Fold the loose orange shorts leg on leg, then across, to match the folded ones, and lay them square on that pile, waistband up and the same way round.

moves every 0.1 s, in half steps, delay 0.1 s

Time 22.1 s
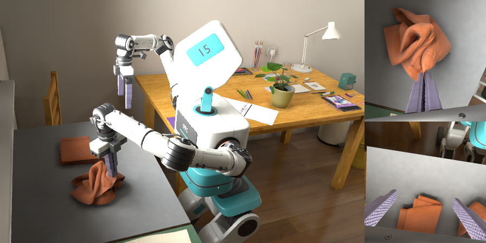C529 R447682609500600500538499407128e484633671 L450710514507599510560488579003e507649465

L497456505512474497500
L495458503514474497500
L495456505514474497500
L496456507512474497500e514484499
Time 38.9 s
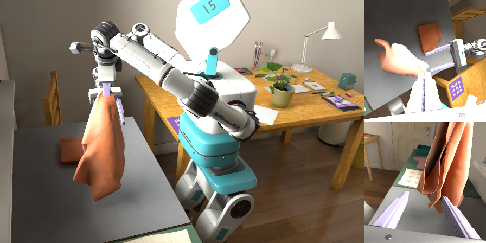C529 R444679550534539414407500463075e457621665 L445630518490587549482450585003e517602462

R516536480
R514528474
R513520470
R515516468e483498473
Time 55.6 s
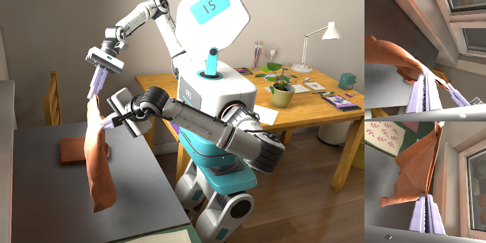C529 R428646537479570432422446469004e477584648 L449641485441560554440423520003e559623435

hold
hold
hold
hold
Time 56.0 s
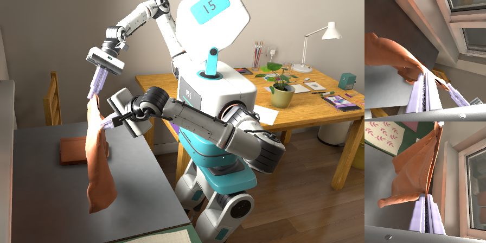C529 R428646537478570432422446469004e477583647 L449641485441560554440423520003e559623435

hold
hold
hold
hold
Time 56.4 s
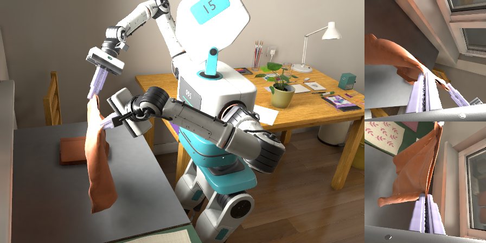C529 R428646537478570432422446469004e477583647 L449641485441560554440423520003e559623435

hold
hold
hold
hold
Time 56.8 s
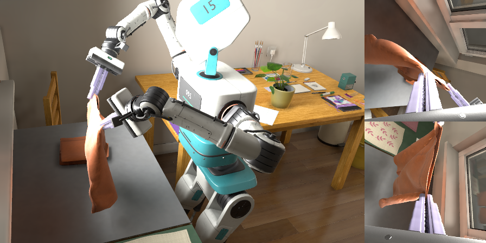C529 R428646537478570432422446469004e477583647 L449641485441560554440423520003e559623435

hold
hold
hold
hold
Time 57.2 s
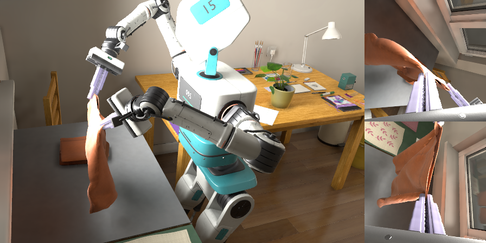C529 R428646537478570432422446469004e477583647 L449641485441560554440423520003e559623435

hold
hold
hold
hold
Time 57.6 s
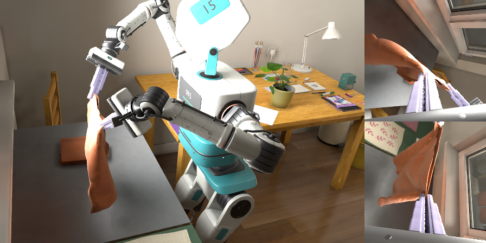C529 R428646537478570432422446469004e477583647 L449641485441560554440423520003e559623435

hold
hold
hold
hold
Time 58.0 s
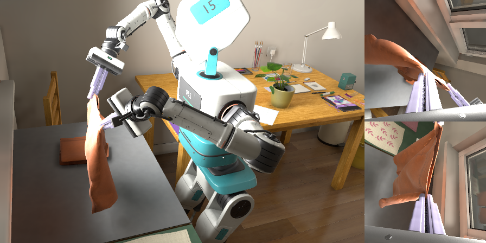C529 R428646537478570432422446469004e477583647 L449641485441560554440423520003e559623435

hold
hold
hold
hold
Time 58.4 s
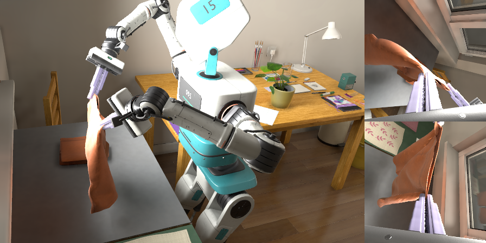C529 R428646537478570432422446469004e477583647 L449641485441560554440423520003e559623435

hold
hold
hold
hold
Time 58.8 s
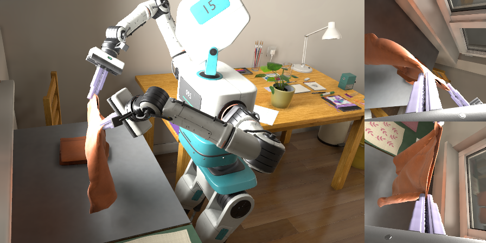C529 R428646537478570432422446469004e477583647 L449641485441560554440423520003e559623435

hold
hold
hold
hold
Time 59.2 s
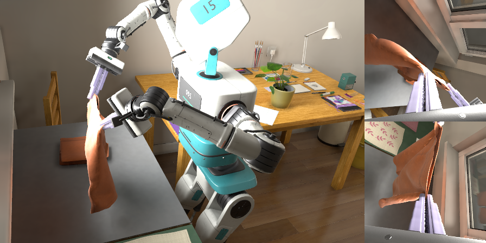C529 R428646537478570432422446469004e477583647 L449641485441560554440423520003e559623435

hold
hold
hold
hold
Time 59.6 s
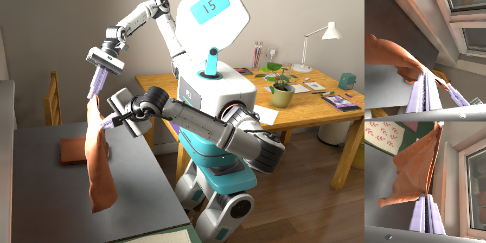C529 R428646537478570432422446469004e477583647 L449641485441560554440423520003e559623435

hold
hold
R471504491496500509500e479512499 L474506488499496504500
R441510480495504520500e463520491 L447512476500494506500
R426514477496506524500e459522485 L433516471500492506500
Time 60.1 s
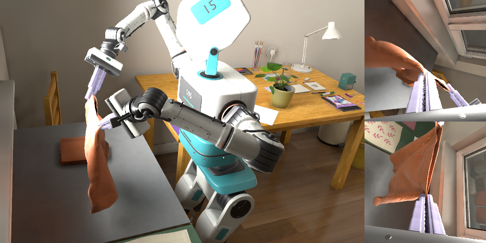C529 R422647535472567432426440471004e473585646 L444642483439559553441421519003e556623435

R428512477496504524500e461522483 L435516471500492508500
R432508476494504524500e459526483 L439512470499492511500
R432508476494506526500e459528483 L439512470499492511500
R432510476494506526500e458532482 L437514470500492508500
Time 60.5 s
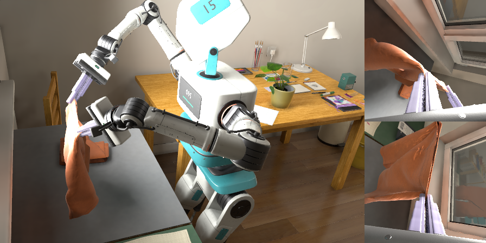C529 R408649530460560431435428475004e466589643 L431645477434555550445418517003e550623435

R430508476494506524500e458534482 L436514468500490508500
R430508476494504524500e458540480 L436514468498490509500
R430508476494504524500e453554485 L437514470498492509500
R431510478494506524500e448568488 L437514470498492509500
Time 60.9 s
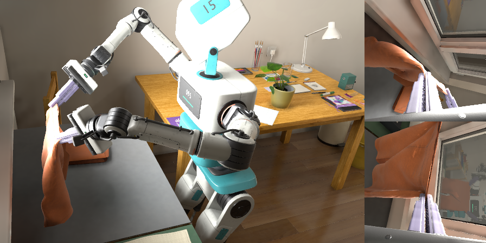C529 R394651525448549430448417480004e457597639 L418648472428552547448416515003e541624437

R438510482495508522500e456562488 L446514472498492509500
R482522500501506506500e482524494 L487522489498500507500
R532536519509504487500e505492505 L533532508495508503500
R558544527513504476500e510490514 L558536518492512502500
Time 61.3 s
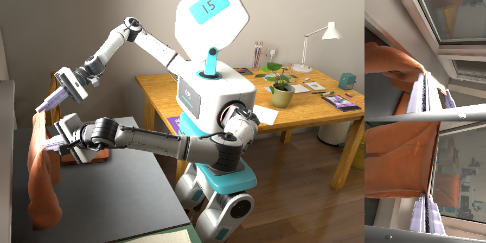C529 R386656522442545432454413482004e449607636 L411653469426549545452414516003e535627438

R561548528512504474500e508496515 L561540520494514500500
R559550529514504474500e509492512 L557542521493514498500
R556546527515504476500 L554538519493514498500
R538528519508502484500 L536522512
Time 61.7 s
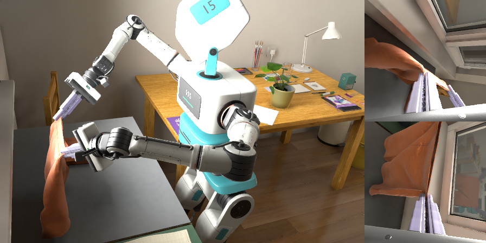C529 R399666528450561438439425476004e451605639 L423662474430552550454415525003e544631434

L515508502
R501504504
L501500498498500500500
hold
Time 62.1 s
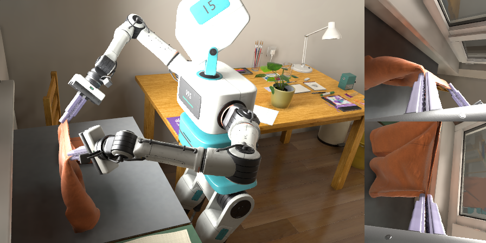C529 R402668529453564440435428474004e452605640 L426664475432553551454415527003e546632434

hold
hold
hold
hold
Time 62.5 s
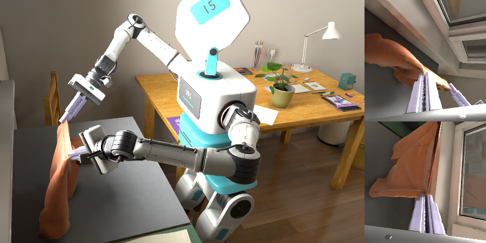C529 R402668529453564440435429474004e452605640 L426664475432553551455415527003e546632434

hold
hold
hold
hold
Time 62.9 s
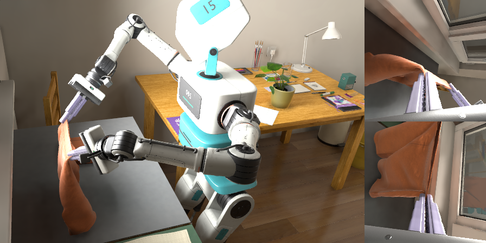C529 R402668529453564440435429474004e452605640 L426664475432553551455415527003e546632434

hold
hold
hold
hold
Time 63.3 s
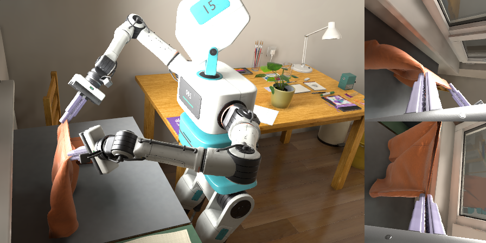C529 R402668529453564440435429474004e452605640 L426664475432553551455415528003e546632434

hold
hold
hold
hold
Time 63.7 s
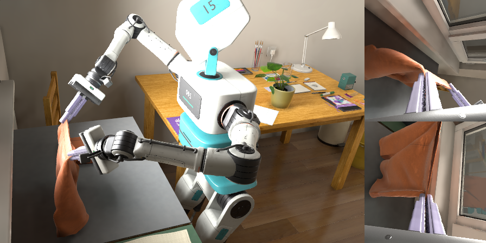C529 R402668529453564440435429474004e452605640 L426664475432553551455415528003e546632434

hold
hold
hold
hold
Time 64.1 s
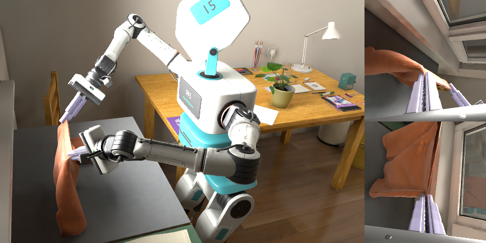C529 R402668529453564440435429474004e452605640 L426664475432553551455415528003e546632434

hold
hold
hold
hold
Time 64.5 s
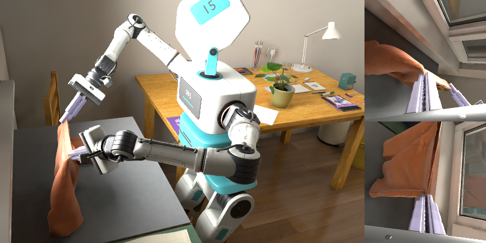C529 R402668529453564440435429474004e452605640 L426664475432553551455415528003e546632434

hold
hold
hold
L501496498
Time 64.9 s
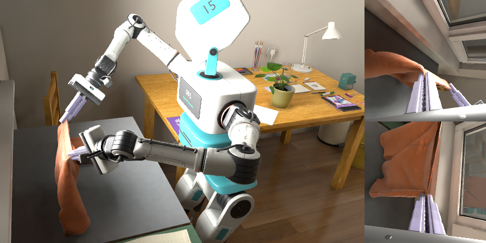C529 R402668529453564440435429474004e452605640 L426664475432553551455415528003e546632434

hold
Re502504500 Le502502501
R500498502e504510501 Le502508501
Re507514502 L501496498e500514502
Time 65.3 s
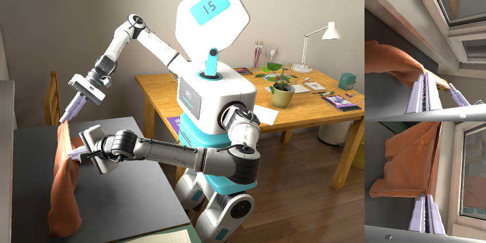C529 R402669529453565440435429474004e452606640 L426664475432553551455415527003e546633434

R499496502e507518502 Le500516502
Re509522504 Le500518502
Re509526504 Le501522504
Re509530504 Le499524504
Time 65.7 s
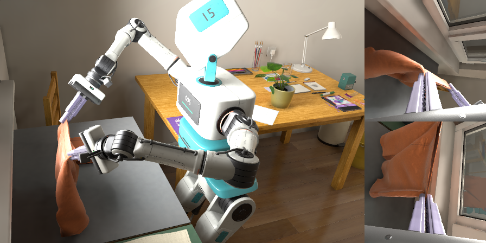C529 R402669529453565440435429474004e454610641 L426664475432553551455415527003e546638434

Re509532502 Le499524504
Re509532502 Le497526505
Re507532502 Le497526505
Re506532500 L501496498e497524505
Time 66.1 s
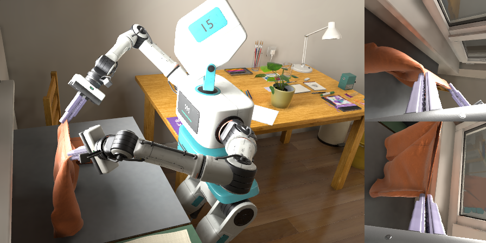C529 R402669529453565440435429474004e455616641 L426664475432553551455415527003e545642435

R499498502e506530500 Le497522505
Re506526499 Le497520505
Re504522499 Le499516504
R500498502e504518499 L503498497e501512504
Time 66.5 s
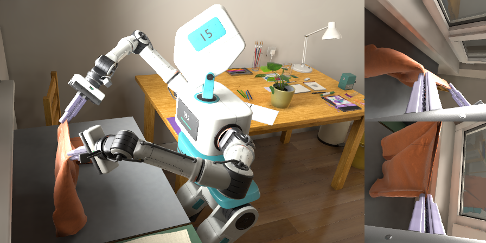C529 R402669529453565440435429474004e457624641 L426664475432553551455415527003e544648437

R500500502e503512497 Le500510502
Re501506498 L501498498
hold
hold
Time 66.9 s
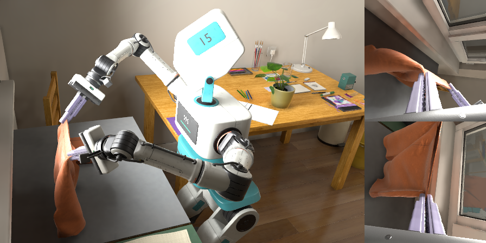C529 R402669529453565440435429474004e457625641 L426664475432553551455415527003e544649437

hold
hold
hold
hold
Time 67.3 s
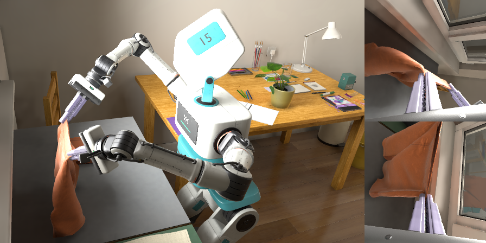C529 R402668529453565440435429474004e457625641 L426664475432553551455415527003e543649437

hold
R526520512504502493500 L527518508498504500500
R551542522508502484500 L550536518496510499500
R563550528512502481500e503504514 L561544520494512500500
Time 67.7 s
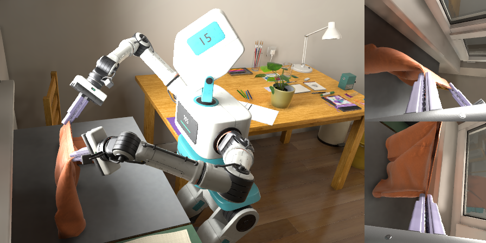C529 R406672531455567441432432473004e458625642 L429667476433553552455415529003e545650436

R561550528511502479500 L559544522494512500500
R560550526511502479500 L559546522494512500500
R560550526511502479500 L559546522493512498500
R563558528510502481500 L560556524493514498500e542518494
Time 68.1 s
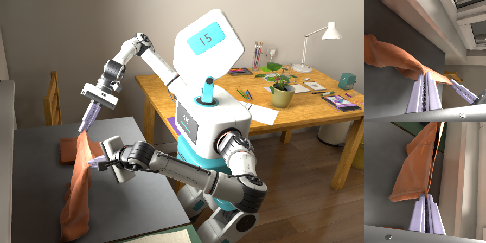C529 R419682536466578447422445469004e458626644 L441676481438556555458417537003e554656433

R563566528510502483500 L560566524493516498500
R563568528512500483500 L560568524492516500500
R562568526512500483500e494510501 L562570524491516498500
R563570528512502483500e492510500 L562568526491516498500
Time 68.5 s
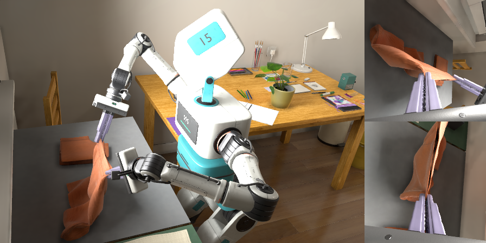C529 R434698542477586455415459466004e458627646 L455692487445560559462420546003e565662432

R563570528510502483500e493508496 L560568526491516498500
R562566526510502483500e492506494 L560568524493516498500
R562566526511502485500e491506490 L560568524493516498500
R564568525511500487500e483516490 L560570524493514498500
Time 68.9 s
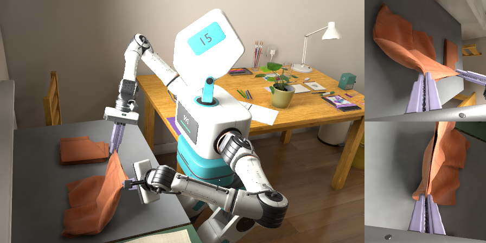C529 R446711547486591461411471465004e457628646 L466705492452563561467422554003e571666432

R564570527509500487500e477526491 L560572524494512500500
R563570528508500490500e481522488 L560574524494512500500
R562568526508500490500e485512479 L560572524494512500500
R562568526508500490500e485508471 L560570524493512498500
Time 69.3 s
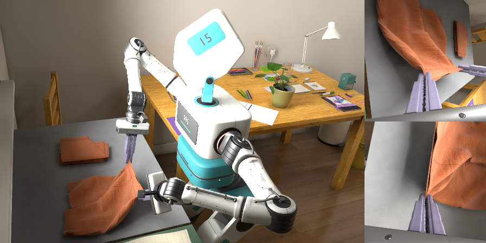C529 R460726553493594467409481464004e453632643 L479721497458566562472425560003e579671433

R560564526508500490500e484510467 L558568525495512497500
R553544524508500490500e487508474 L550552520497510495500
R546522519508500490500e492506483 L541534517500510494500
R541512517507500488500e494508491 L539524515502510491500
